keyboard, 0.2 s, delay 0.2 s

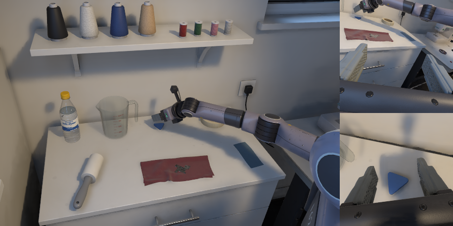R 1 712 1035, -52 61 60, 75 -1 66, 68. L 52 614 365, 31 7 95, 94 -13 -30, 94. Camera 772, 3 56 83, 100 -5 0

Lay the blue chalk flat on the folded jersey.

R> f17 s1 x6
